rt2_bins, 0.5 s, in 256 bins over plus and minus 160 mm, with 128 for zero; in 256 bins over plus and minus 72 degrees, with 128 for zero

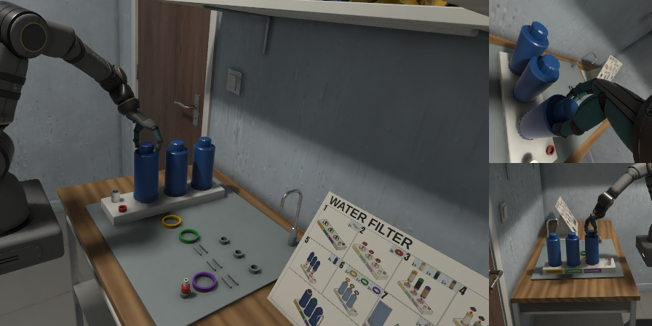R 454 93 226, -1 1 -100, 58 -82 -1, 53, tips 13 7 104, 20 72 105, 5 72 105. Base. Camera 66 -805 608, 61 69 -39, 78 -62 12

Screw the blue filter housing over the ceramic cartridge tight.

0 126 128 128 128 129 207 88 128 128 128 128 128 128 128 128 128 128 128 128
